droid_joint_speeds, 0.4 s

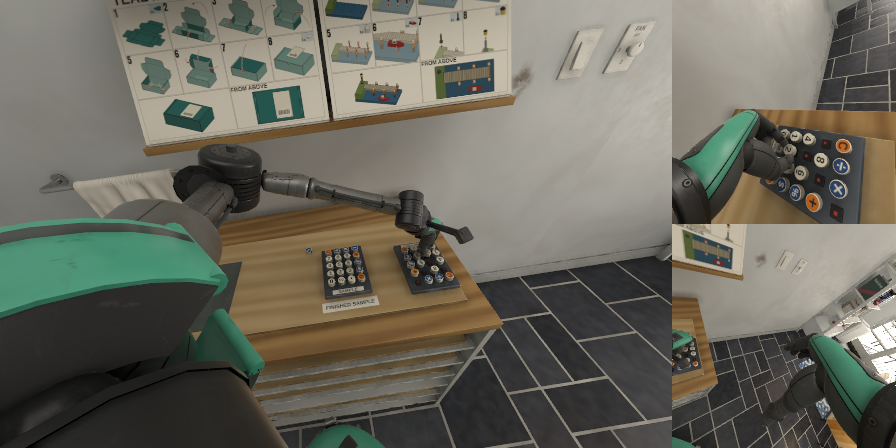R joints 130 29 -71 89 -96 106 -122, 482 -73 1280, 0 0 -100, 100 0 0, 96, tips 15 -12 123, 21 106 124, 4 106 125, -13 107 122, -28 104 102. L joints 92 53 -105 101 45 -52 69, 573 202 804, 0 0 -100, -100 -2 0, 3, tips 14 -36 123, 15 -63 126, 7 -45 63, -10 -43 56, -22 -42 51. Torso joints 224. Base. Head 43 34. Camera 129 60 1283, 51 56 -65, 67 -73 -10

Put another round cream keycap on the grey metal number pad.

[0.00, 0.00, 0.00, 0.00, 0.00, 0.00, 0.00, 0.00, 0.000, 0.000, 0.000, 0.000, 0.000, 0.000, 0.000, 0.000, 0.000, 0.000, 0.000, 0.000, 0.000, 0.000, 0.000, -0.03, 0.00, 0.00, 0.00, -0.03, 0.01, 0.02, 1.00, 0.000, 0.000, 0.000, 0.000, 0.000, 0.000, 0.000, 0.000, 0.000, 0.000, 0.000, 0.000, 0.000, 0.000, 0.000, 0.000, 0.000, 0.000, 0.000, 0.00, 0.00]
